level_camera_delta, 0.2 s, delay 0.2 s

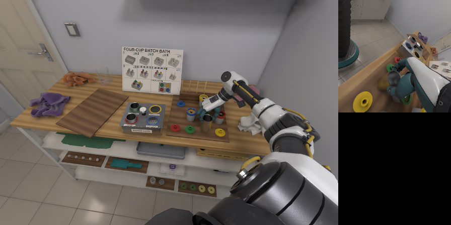R 198 592 549, 0 100 0, -99 0 -12, 47, tips 15 17 124, 24 78 125, 6 79 125, -10 40 63, -21 39 57. Base. Head -37 45. Camera 695, 0 71 71, 100 0 0

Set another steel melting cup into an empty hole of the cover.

R422450501500504500485t501520496i499489498m500489497r500500496l500500497 B500500500
